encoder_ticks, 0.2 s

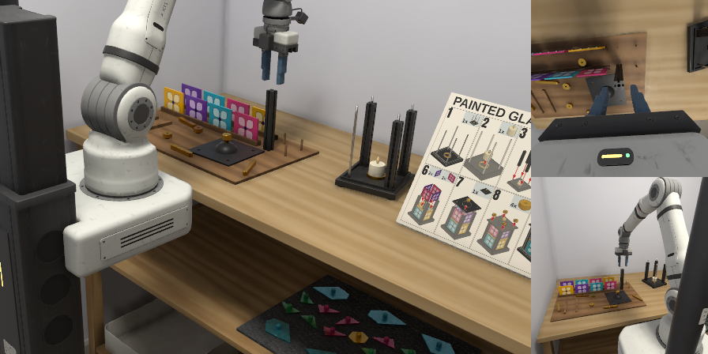R joints -6 22 100 0 57 6, 576 58 205, 0 1 -100, -1 -100 -1, 39. Torso joints 508. Base. Camera -669 -1005 626, 70 60 -39, 67 -74 6
1977,2300,3189,2053,2702,2121,39,508,0,0,2048

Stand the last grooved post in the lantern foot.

1977,2315,3201,2053,2674,2121,39,508,0,0,2048
